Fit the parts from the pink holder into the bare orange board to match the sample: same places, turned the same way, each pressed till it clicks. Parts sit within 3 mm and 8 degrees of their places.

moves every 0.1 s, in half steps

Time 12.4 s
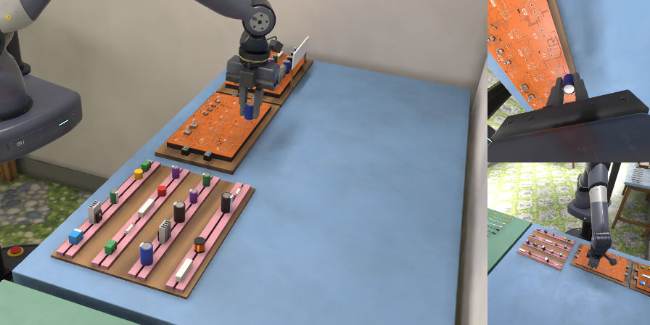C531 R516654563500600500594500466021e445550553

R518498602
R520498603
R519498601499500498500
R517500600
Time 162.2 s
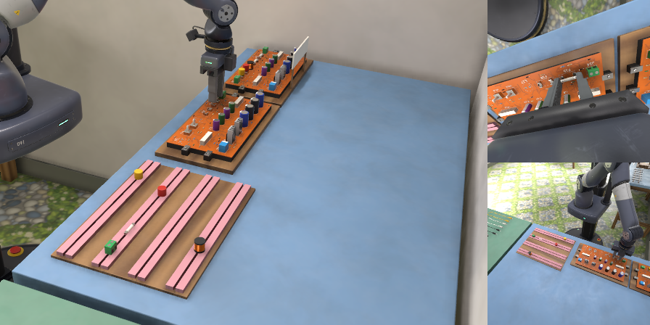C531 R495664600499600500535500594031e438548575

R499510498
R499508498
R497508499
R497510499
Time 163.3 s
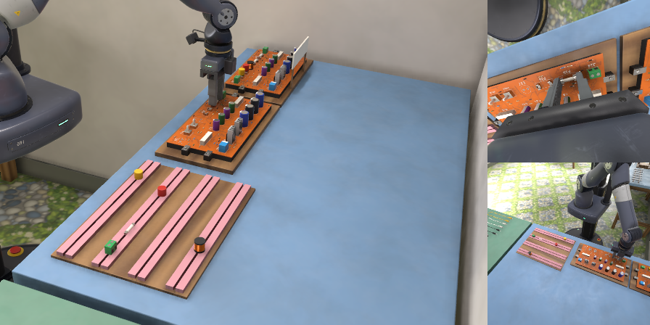C531 R495665600500600500535500594031e439550575

R497498499500500500507
hold
hold
R499496498
R499490498
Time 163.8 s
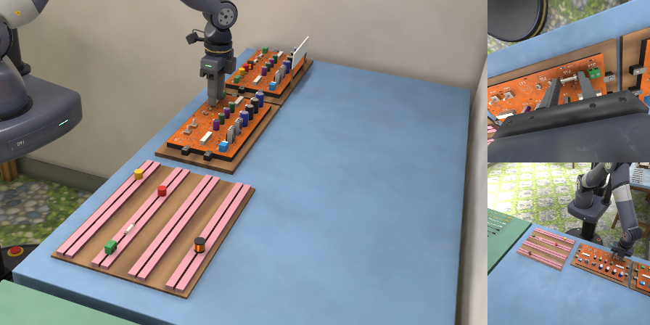C531 R495665600500600500535500594038e439549575

R499484498
R497488499
hold
R500498500
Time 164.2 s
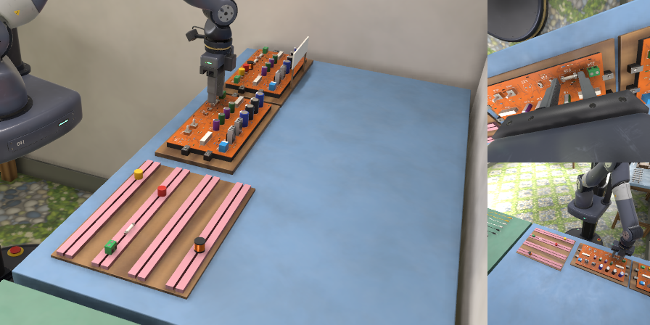C531 R495663600500600500535500594038e438548575

R500498500500500500462
hold
hold
hold
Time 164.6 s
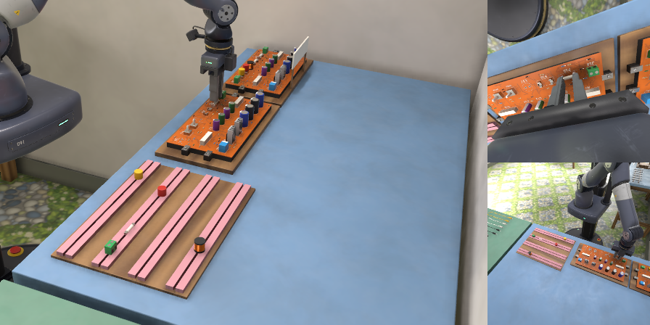C531 R495663600499600500535500594017e438548575

hold
hold
hold
R497504499
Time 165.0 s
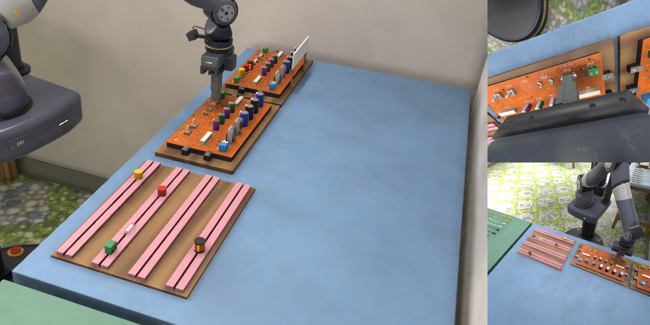C531 R495663600500600500535500594000e438548575

R497510499
R499512498
R499508498
R499506498
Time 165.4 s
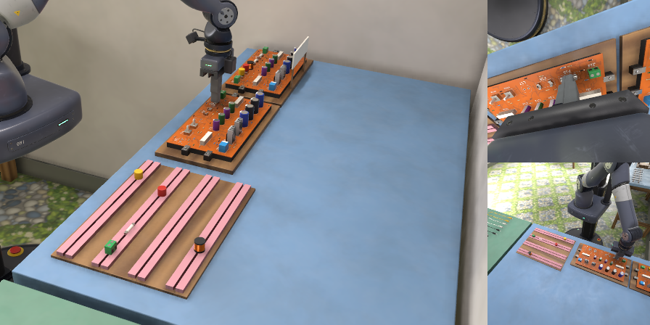C531 R495665600500600500535500594000e439549575

hold
hold
R497502499
R497488499
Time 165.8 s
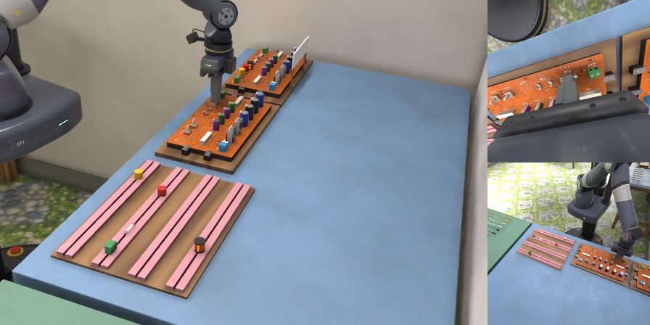C531 R495665600499600500535500594000e439549575

R498468495499500498540
R494448476499500498540
R486442454500500500540
R478460427
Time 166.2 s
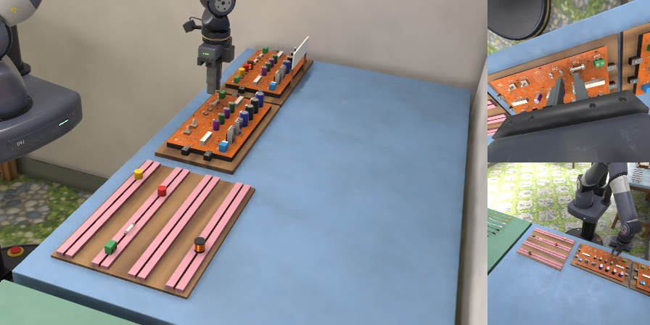C531 R493656595500600500535500594021e434543571

R475482406
R474494398
R472498399
R470498399
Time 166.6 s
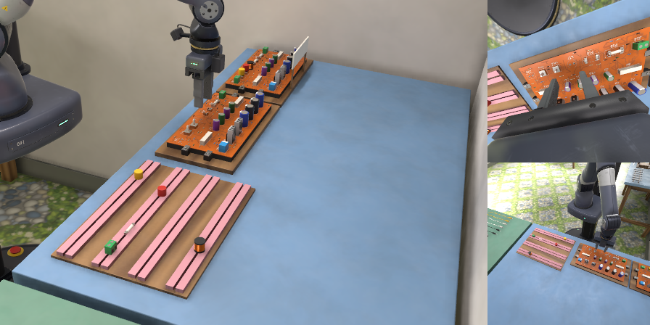C531 R487654571500600500535500594043e430536560

R470498399500500500500
R471498397
R471498397
R472500399
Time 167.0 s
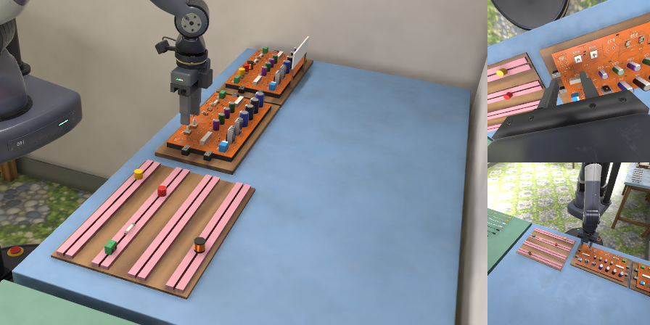C531 R482654551500600501535499594043e426532548

R472498399
R471498397
R471498397
R471500397
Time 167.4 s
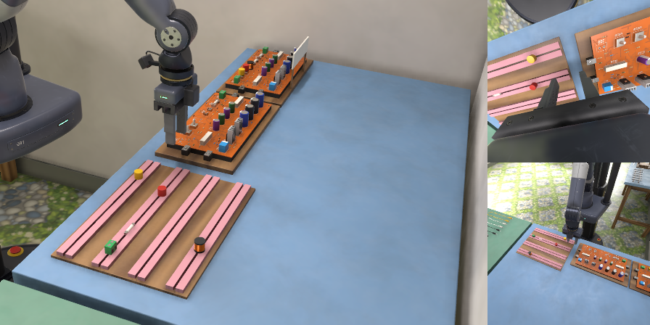C531 R475654526500600500535499594043e423531538

R471500397
R470498399
R472498399
R473500400
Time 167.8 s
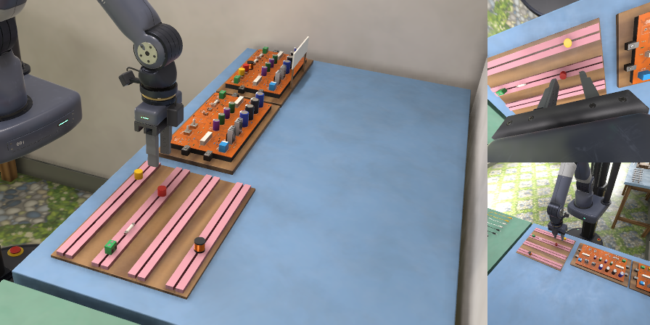C531 R469654503500600500535500594043e420531527

R471500397
R472498399
R472500399
R475506410
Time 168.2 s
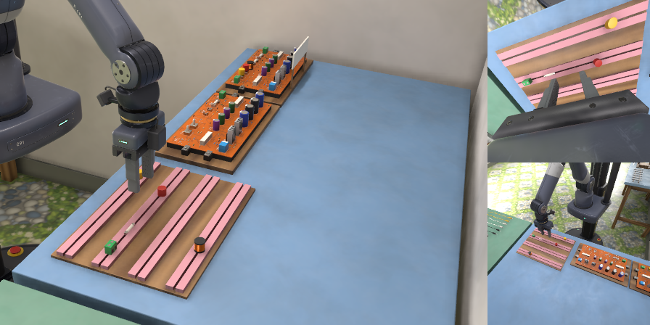C531 R463654481500600500535500594043e417533516

R478510422
R483518444
R490524467
R495520485
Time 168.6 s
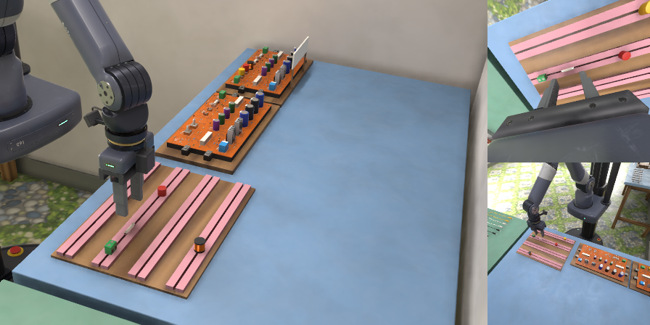C531 R460658470500600500535500594043e418537508

R498510496500500500500
R498502501
hold
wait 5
R499500503
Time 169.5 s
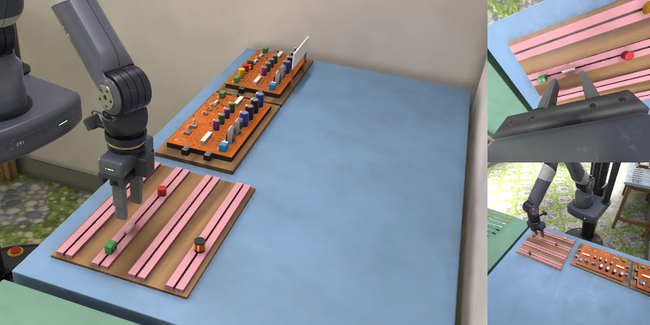C531 R460659470500600500535500594043e418538507

hold
hold
hold
R498512501
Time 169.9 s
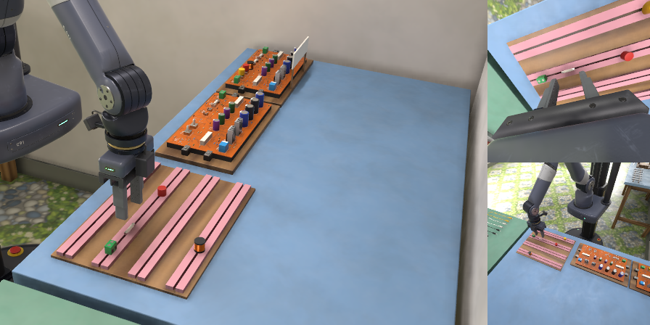C531 R460659470500600500535500594043e418538507

R496526500
R496538500
R498542501
R498534501
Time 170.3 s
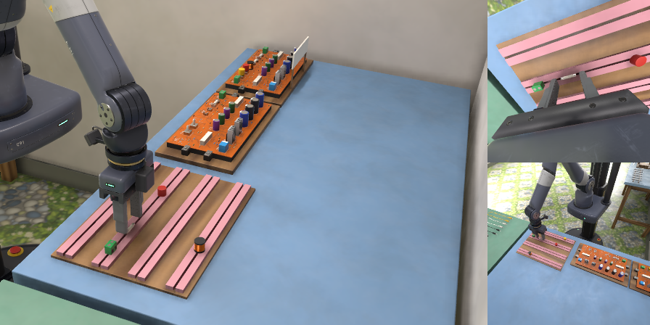C531 R460668470500600500535500594043e421542504

R498520501
R498508501
hold
hold
R498498501500500500460
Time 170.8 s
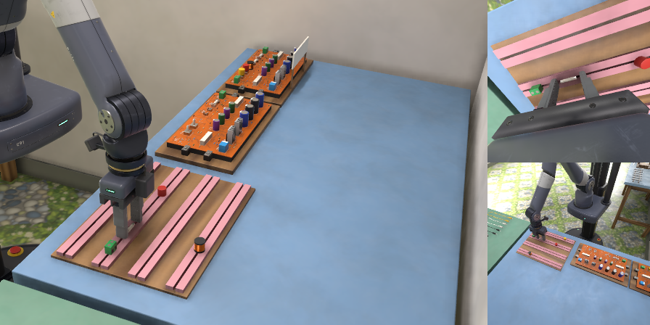C531 R460670470500600500535500594043e423544503

R498498501500500500460
R498498501500500500460
hold
hold
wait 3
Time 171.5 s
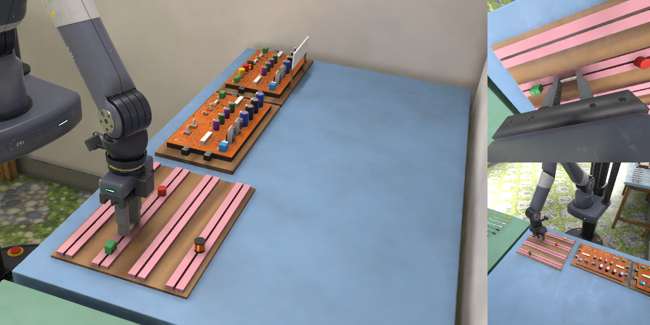C531 R460670470500600500535500594031e423543503

R500480500
R500458500
R501434508
R503424521
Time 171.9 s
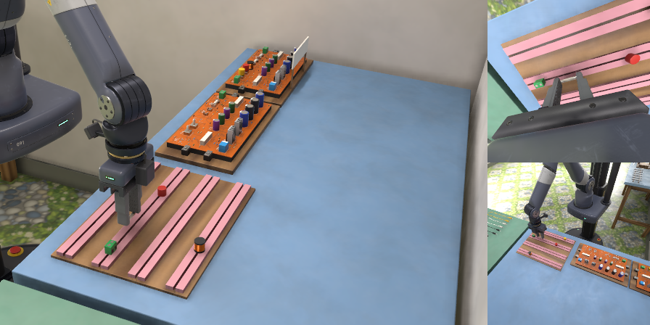C531 R460661471500600500535500594031e419539507

R511440552
R519464581
R525484599
R526494607
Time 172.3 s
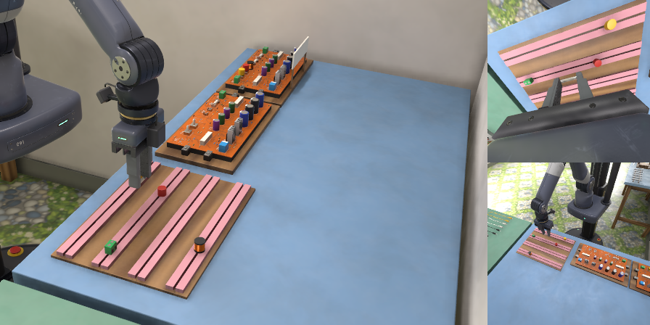C531 R463652484500600500535500594031e417532518

R527498608
R526500607
R526500607
R526500607
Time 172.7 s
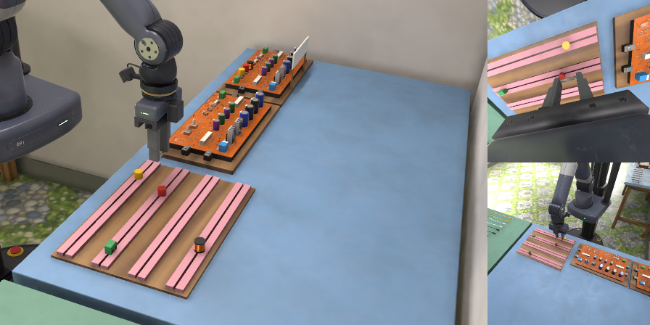C531 R470652511500600500535500594031e419530530

R528500606
R527498604
R528498606
R528500606
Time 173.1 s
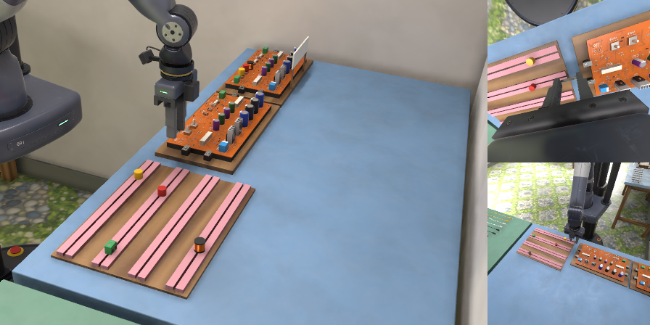C531 R476652534500600500535500594031e422530541

R526500607
R526500607
R525500605
R527500604
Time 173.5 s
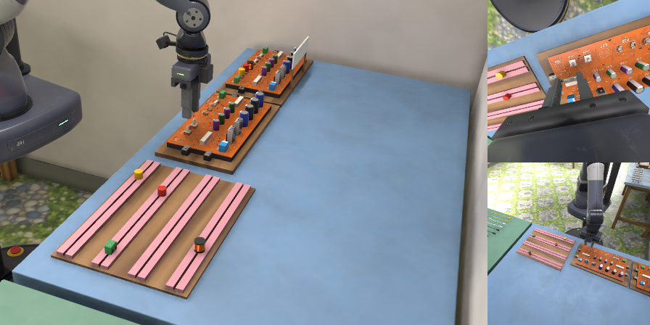C531 R482652555500600500535500594031e426532552

R528498606500500500500
R525500605
R523512595
R520524579
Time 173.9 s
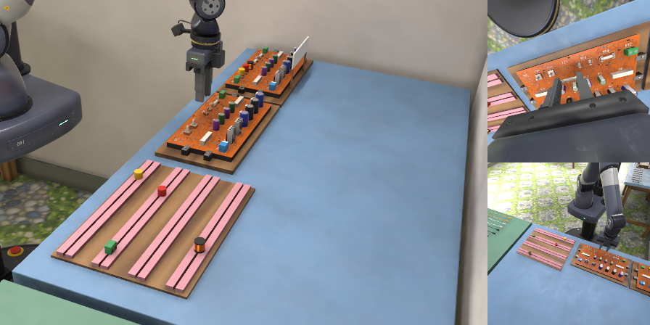C531 R488654581499600499535501594031e430537563

R512534551
R504538524
R501528506
R500512500
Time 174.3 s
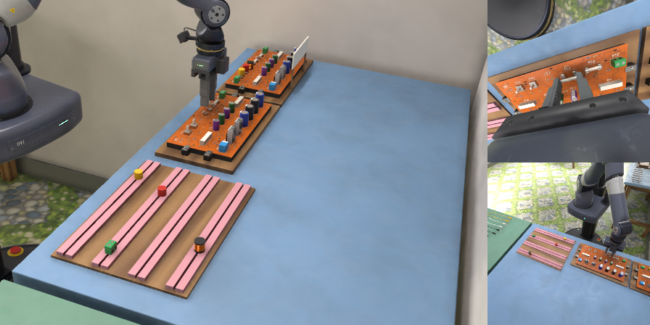C531 R490661588499600500535500594031e435543568

hold
R497500499
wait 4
R498498496
hold
